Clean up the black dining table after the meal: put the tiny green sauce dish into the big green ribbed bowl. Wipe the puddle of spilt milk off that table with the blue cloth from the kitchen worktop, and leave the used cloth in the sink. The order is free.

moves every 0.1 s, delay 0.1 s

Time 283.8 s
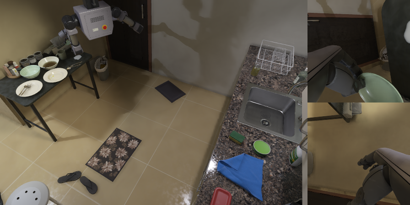C547 R378777866486566574401492489096t515488623i526605624m505606625r484606622l460602603e456754769 L247804794452564560414479454000t515460624i521448625m505448625r489453622l472451610e300778697

L476498472500491500500
L469496464500489501500
L466496460500488501500
L465496459500487500500
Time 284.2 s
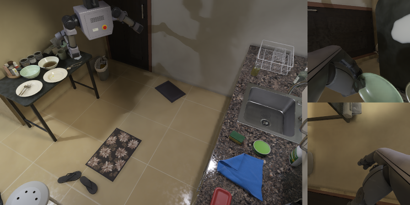C547 R378777865486566574401492489096t515488623i526605624m505606625r484606622l460602603e456754769 L236803780444564553421479443000t515460624i521448625m505448625r489453622l472451610e294779686

L465496459500487500500
L465497459499487501500
L465499459499488501500
L465499460500488500500
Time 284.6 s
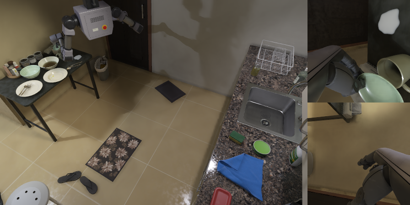C547 R378777866486566574401492489096t515488623i526605624m505606625r484606622l460602603e456754769 L219802760434564539435478427000t515460624i521448625m505448625r489453622l472451610e280775661

L464500459500488500500
L465501459500488501500
L466502460500487500500
L466503460499487499500
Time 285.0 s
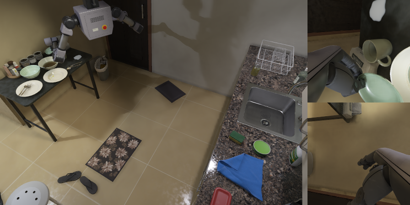C547 R378777865486566574401492489096t515488623i526605624m505606625r484606622l460602603e456754769 L203802742428565526450478416000t515460624i521448625m505448625r489453622l472451610e269765643

L464504459499487499500t502478490m500507496
L464505460500487500500
L464506459500486500500m500507497
L466506460499487499500t502475488i499515493m500508496
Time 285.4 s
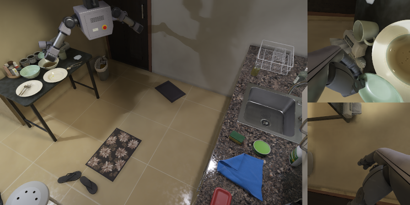C547 R378777865486566574401492489096t515488623i526605624m505606625r484606622l460602603e456754769 L189804725426566513465479409000t515460624i521448625m505448625r489453622l472451610e262755634

L465507459499487499500t502478491i499513494m500507497
L464507460499487500500t502479491
L465507461499488500500t503475488i499515493m500508496
L465507460500488499500t502477489i499514494
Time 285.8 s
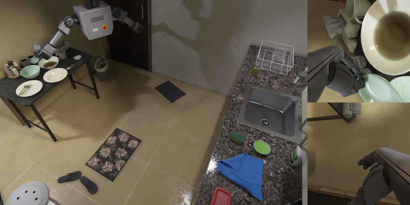C547 R378777865486566574401492489096t515488623i526605624m505606625r484606622l460602603e456754769 L174807707426567498483478404000t515460624i521448625m505448625r489453622l472451610e256745628

L466506462500488499500
L471506468499489500500t502476489i499515493
L479505477499492500500t503472486i499517491m500509495
L487503485499495500500t504469484i499518491m500510495
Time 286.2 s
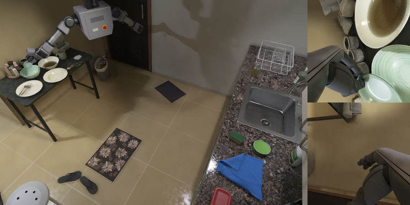C547 R378777865486566574401492489096t515488623i526605624m505606625r484606622l460602603e456754769 L160809691428568486498478402000t515459623i521448625m505448625r489453622l472451610e253741628

Lt504471485
Lt502478490i499513494m500508496
L500501500t502479491
L500500500m500507496
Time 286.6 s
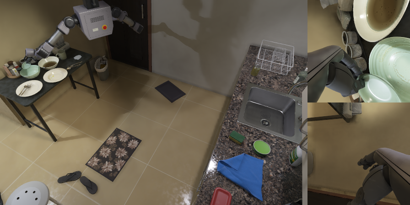C547 R378777866486566574401492489096t515488623i526605624m505606625r484606622l460602603e456754769 L158810689429568483501477403000t515460624i521448625m505448625r489453622l472451610e252741629

L500503500
L499512501500500499500
L499523501
L498532502501500498500t503477490
